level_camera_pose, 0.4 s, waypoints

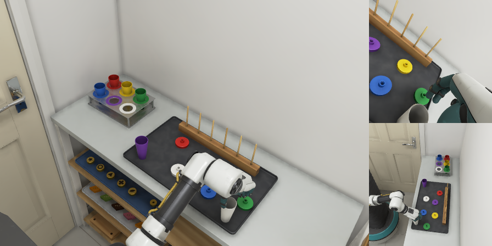R 179 836 599, 0 100 -1, 62 1 78, 56, tips 15 11 124, 24 82 125, 6 82 126, -10 41 66, -22 39 60. Base. Camera 1815, 3 67 74, 100 -5 0
R545709400500600499562501578056t500500500i500500500m500500500r500500500l500500500 B500500500

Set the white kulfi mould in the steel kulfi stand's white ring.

R545719401500600500562500578047t500506500i500496500m500496499r500499500
